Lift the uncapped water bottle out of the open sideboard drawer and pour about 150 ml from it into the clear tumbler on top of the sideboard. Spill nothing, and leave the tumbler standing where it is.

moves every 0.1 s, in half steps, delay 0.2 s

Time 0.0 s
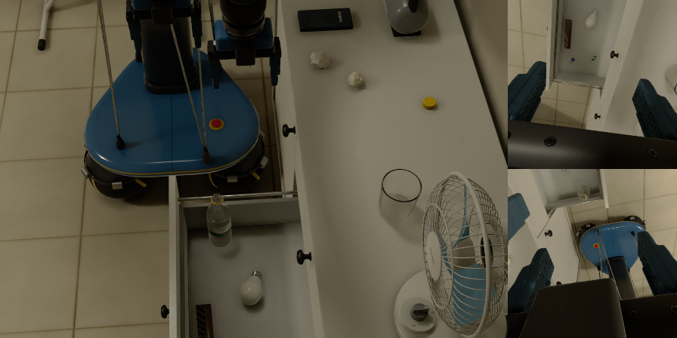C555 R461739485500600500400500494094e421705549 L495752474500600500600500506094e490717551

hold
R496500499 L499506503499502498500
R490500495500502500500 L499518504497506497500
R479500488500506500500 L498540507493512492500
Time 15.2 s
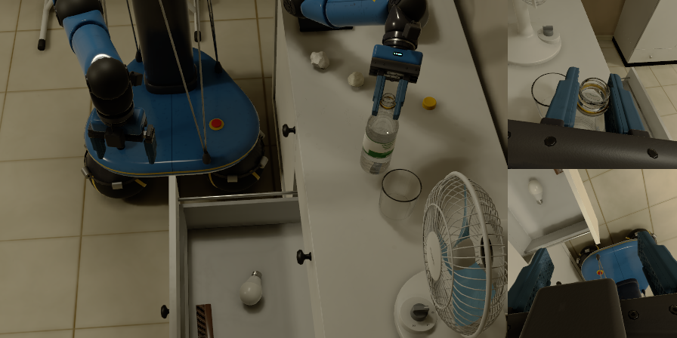C555 R434805471500600500401500513094e407771542 L562780475476537410403499525030e528796579

hold
hold
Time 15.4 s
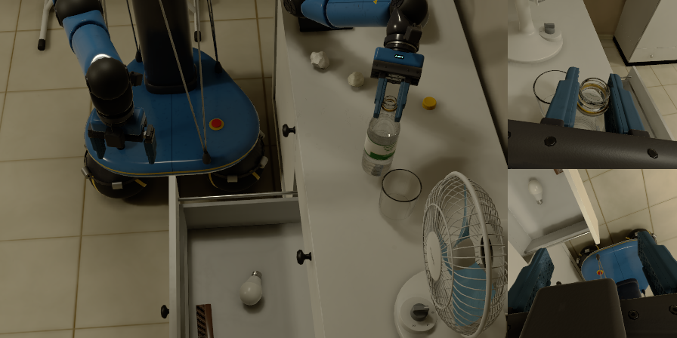C555 R434805471500600500401500513094e407771542 L563781475477537410403499525030e528796580

hold
hold
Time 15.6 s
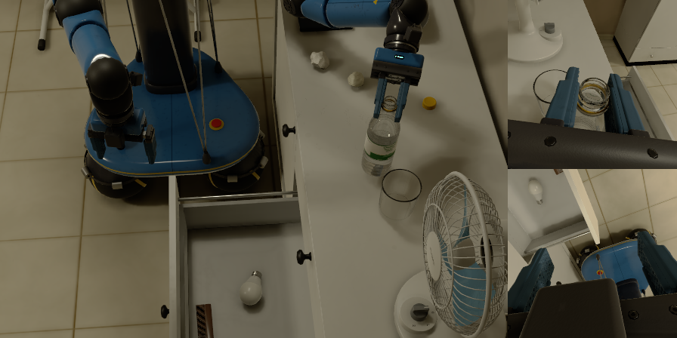C555 R434805471500600500401500513094e407771542 L563781475477537410403499525030e528797580

hold
L498494501
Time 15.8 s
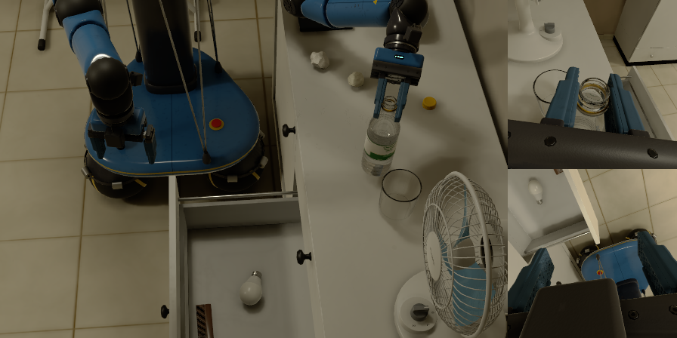C555 R434805471500600500401500513094e407771542 L563781475477537410403499525030e528797580

hold
hold
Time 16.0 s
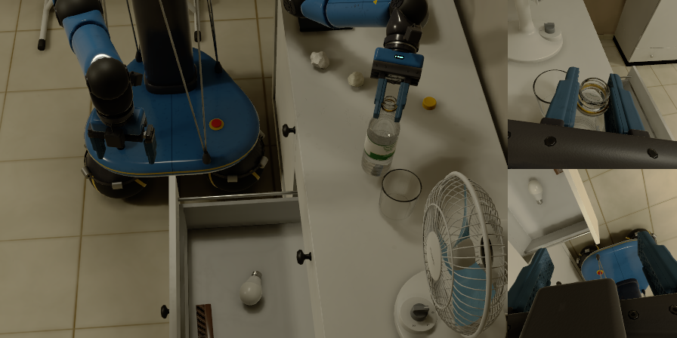C555 R434805471500600500401500513094e407771542 L563781475477537410403499525030e528797580

L499496503
hold
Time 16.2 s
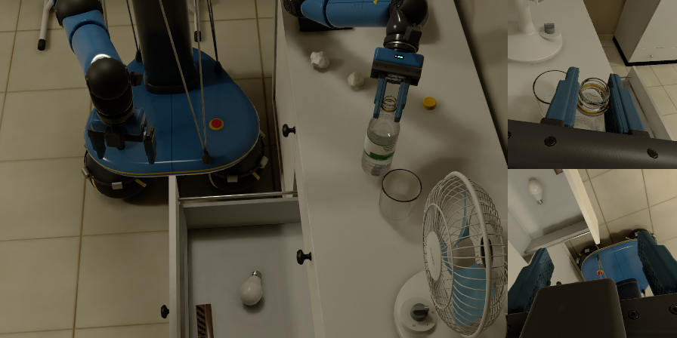C555 R434805471500600500401500513094e407771542 L563781475477537410403499525030e528796580

L499498503
L499504503
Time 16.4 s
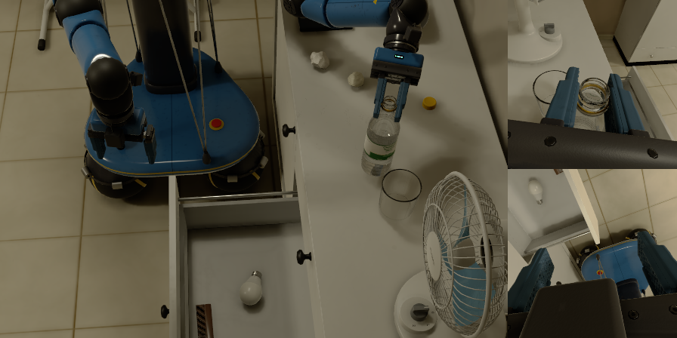C555 R434805471500600500401500513094e407771542 L563781475477537410403499525030e528796580

L499508503
L501508502
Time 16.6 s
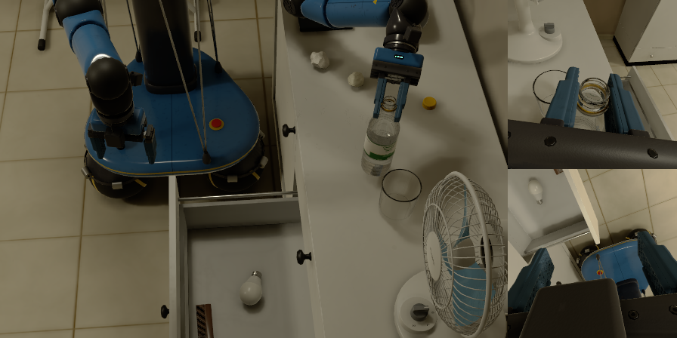C555 R434805471500600500401500513094e407771542 L563781475477537410403499525030e528797580

L501506502
L499508503
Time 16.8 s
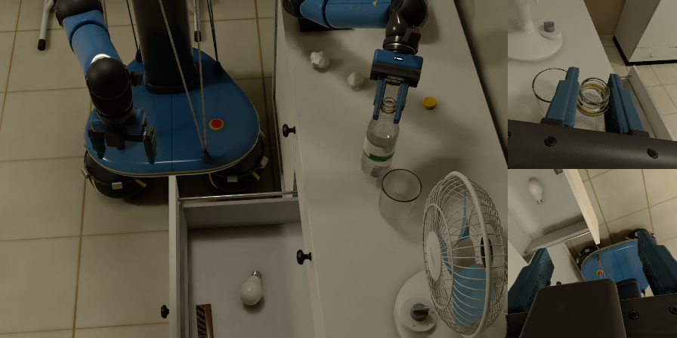C555 R434805471500600500401500513094e407771542 L563783475477537410403499525030e527797580

L498508501
L498506501
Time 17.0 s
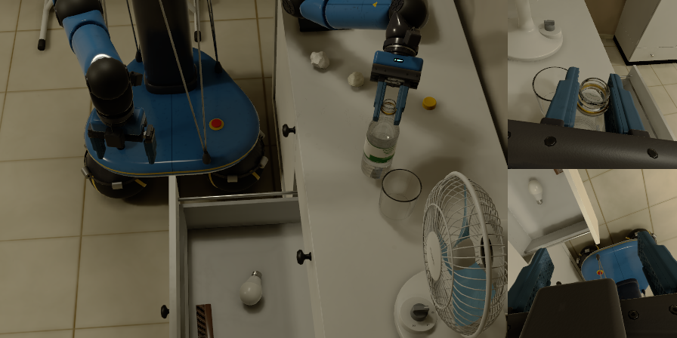C555 R434805471500600500401500513094e407771542 L563784475477537410403499525030e527797580

L499506503
L499496503
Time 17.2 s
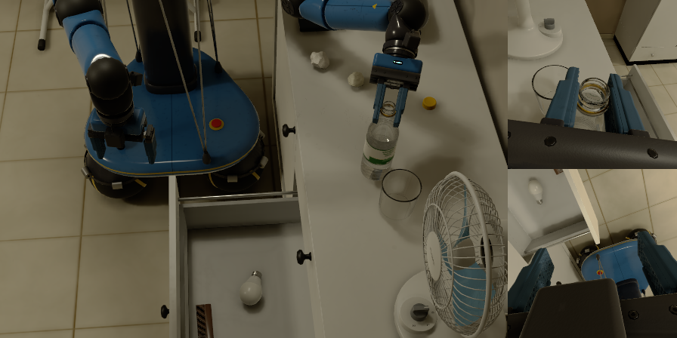C555 R434805471500600500401500513094e407771542 L563785475477537410403499525030e527798581

hold
hold
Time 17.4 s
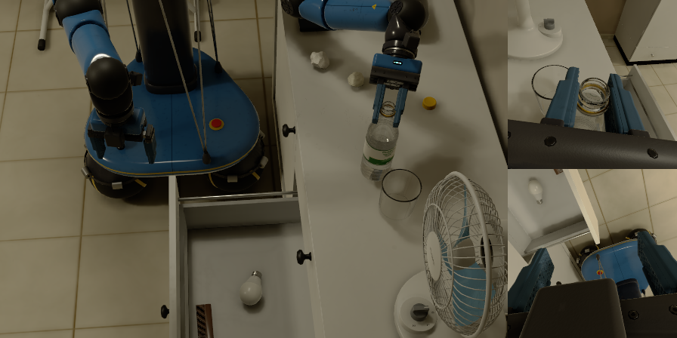C555 R434804471500600500401500513094e407771542 L563785475477537410403500525030e527798581

hold
hold
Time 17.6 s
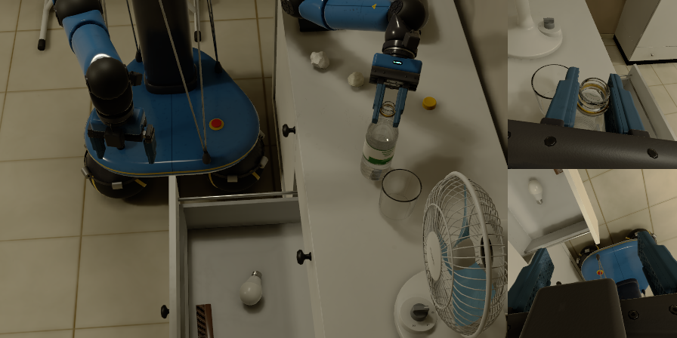C555 R434805471500600500401500513094e407771542 L563785475477537410403499525030e527798581

hold
L499498503500500500540
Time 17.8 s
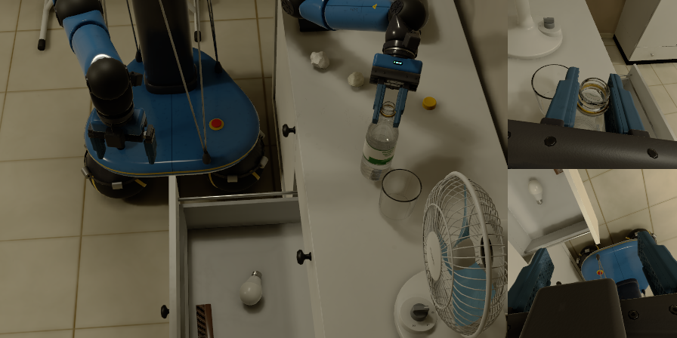C555 R434805471500600500401500513094e407771542 L563785475477537410403499525030e527798581

L499498503500500500540
L499498503500500500540
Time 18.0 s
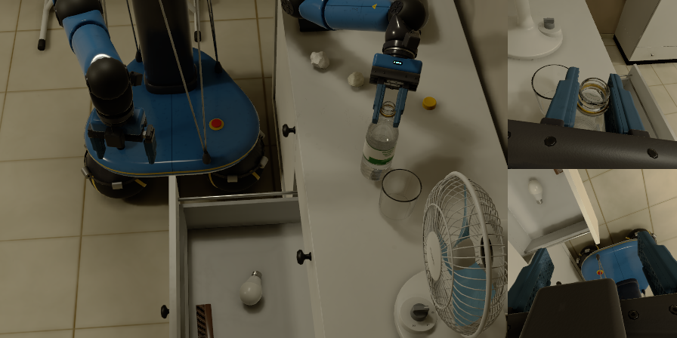C555 R434805471500600500401500513094e407771542 L563785475477537410403499525030e527798581

L498498501500500500540
L500500500500500500540
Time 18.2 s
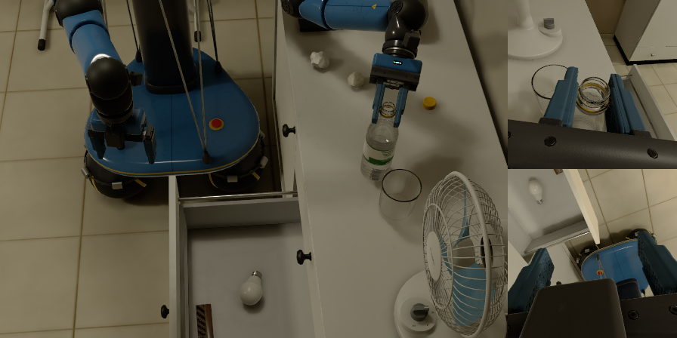C555 R434804471500600500401500513094e407771542 L563785475477537410403500525040e527798581

L500500500500500500527
hold
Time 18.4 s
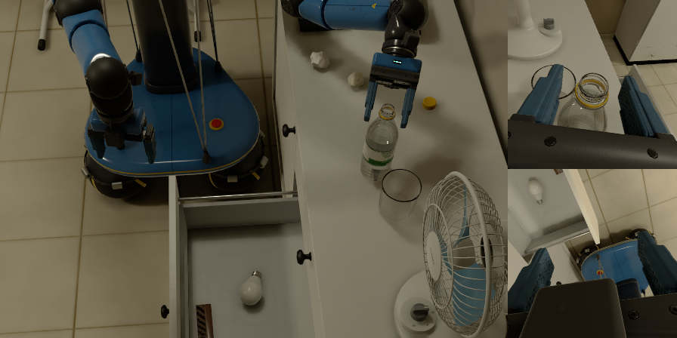C555 R434804471500600500401500513094e407771542 L562785475477537410403500525068e527798581

hold
hold
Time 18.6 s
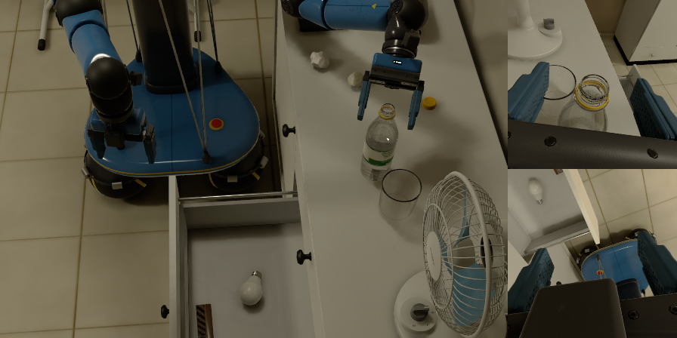C555 R434804471500600500401500513094e407771542 L563785475477537410403500525088e527798581

L501510502
L501522502
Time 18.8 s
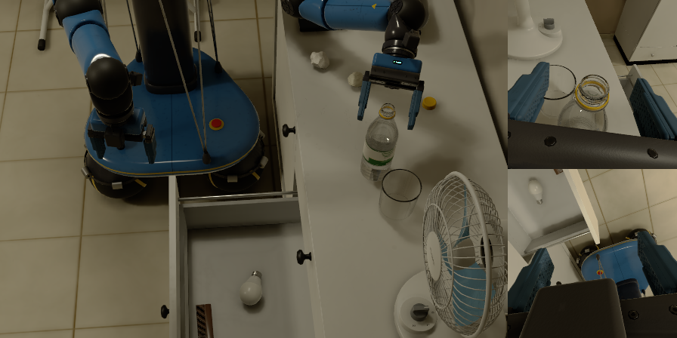C555 R434805471500600500401500513094e407771542 L562785475477537410403500525088e527798581

L501544504
L501564504
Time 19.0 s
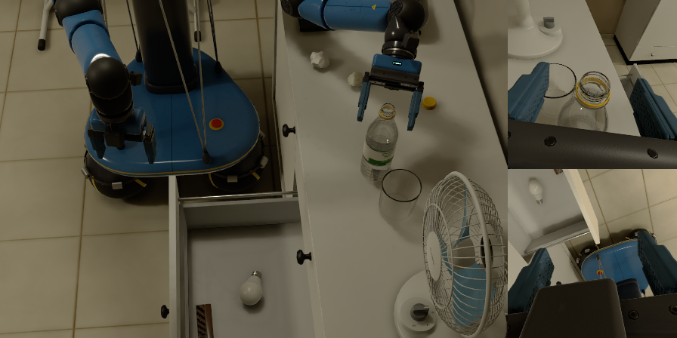C555 R434804471500600500401500513094e407771542 L563787476477537410403500525088e527798581

L501576502
L500578500501500497500
